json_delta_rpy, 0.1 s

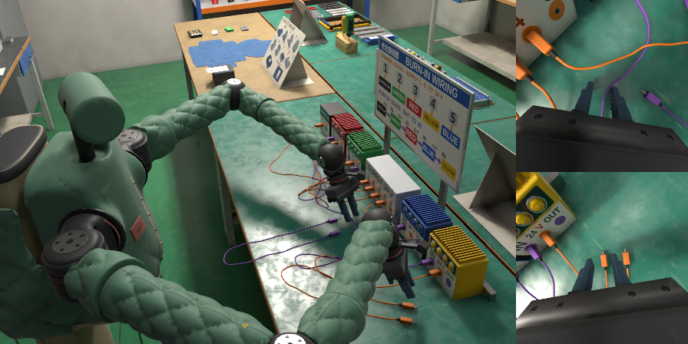R 844 -138 72, 41 -10 -91, -24 -97 0, 31. L 761 252 19, 30 -30 -91, -71 -70 0, 31. Camera 517 -1076 1024, -3 85 -52, 100 -1 -7

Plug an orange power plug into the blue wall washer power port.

{"left": {"position": {"x": -1.3, "y": -0.6, "z": 8.7}, "rotation": {"roll": -0.1, "pitch": 0.0, "yaw": 0.5}}}
